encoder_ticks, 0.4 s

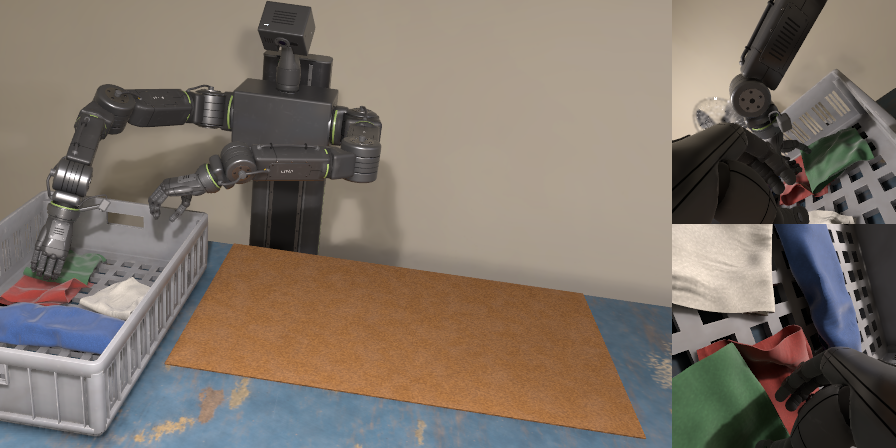R joints 103 38 -125 57 97 -56 -4, 651 -381 56, -24 -39 -89, 91 24 -35, 35, tips 13 15 105, 17 63 105, 3 63 105, -10 63 102, -24 65 92. L joints 93 9 -89 72 111 -37 -22, 566 -164 176, 8 -33 -94, -23 91 -34, 20, tips 13 -23 104, 17 -55 105, 3 -56 105, -10 -57 102, -23 -58 92. Torso joints 624. Base. Camera 1873 297 807, -91 -6 -41, -11 99 10
3221,2483,629,2701,3150,1406,2001,35,13,15,105,17,63,105,3,63,105,-10,63,102,-24,65,92,3109,2156,1033,2867,3312,1624,1793,20,13,-23,104,17,-55,105,3,-56,105,-10,-57,102,-23,-58,92,624,0,0,2048

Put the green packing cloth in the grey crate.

3253,2503,627,2744,3126,1408,2028,57,13,3,105,17,75,105,3,75,105,-10,75,102,-23,75,92,3110,2156,1033,2868,3312,1625,1794,20,13,-23,104,17,-55,105,3,-56,105,-10,-57,102,-23,-58,92,624,0,0,2048
